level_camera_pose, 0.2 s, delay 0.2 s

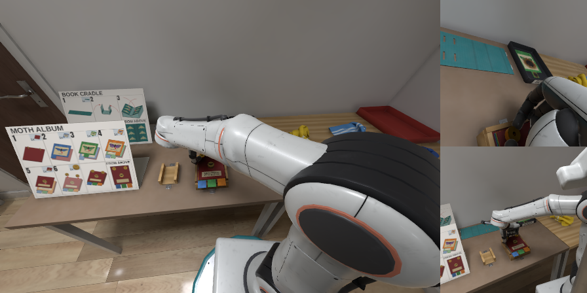R -81 531 462, -1 100 1, 62 0 78, 9, tips 24 45 154, 25 86 156, 9 64 89, -14 61 79, -31 59 72. Base. Camera 594, 0 70 71, 100 0 0
R480633366499600501562500578009t500500500i500500500m500500500r500500500l500500500 B500500500

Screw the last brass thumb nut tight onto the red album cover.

R479633365500600501600500504000t501507497i501493497r499500500l501500500
